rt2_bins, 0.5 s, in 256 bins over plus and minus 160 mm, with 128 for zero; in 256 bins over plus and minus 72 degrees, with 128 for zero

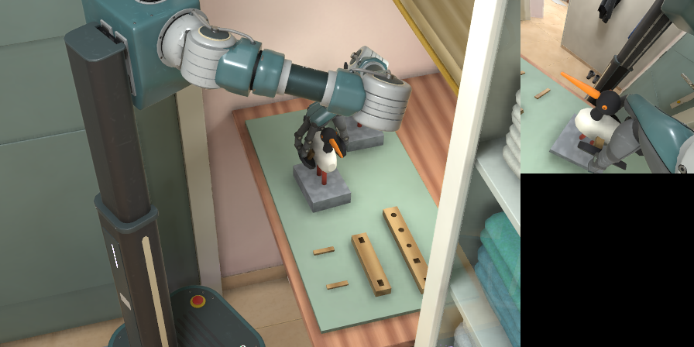R 352 -188 957, -10 -6 -99, -93 37 7, 96, tips 15 -11 123, 23 98 126, 6 101 126, -10 40 63, -21 39 57. Base. Camera -656 -1238 2290, 44 56 -70, 77 -64 -3

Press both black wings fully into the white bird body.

0 128 128 129 129 130 128 43 128 130 129 128 128 128 128 128 128 128 128 128 128 128 128 128 128 128
